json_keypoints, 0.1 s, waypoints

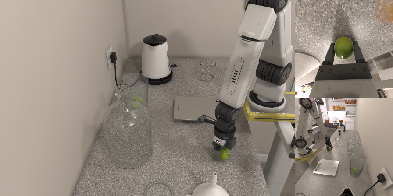R 287 191 19, 0 0 -100, -61 -79 0, 45. Camera 430 843 720, 13 -80 -58, -99 -13 -5
{"arm": {"points": [286.5, 191.3, 139.4, 306.8, 217.3, 19.5, 267.0, 165.4, 19.4]}}

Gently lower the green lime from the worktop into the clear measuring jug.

{"arm": {"points": [286.7, 191.7, 159.4, 306.2, 216.1, 39.4, 267.6, 166.5, 39.5]}}
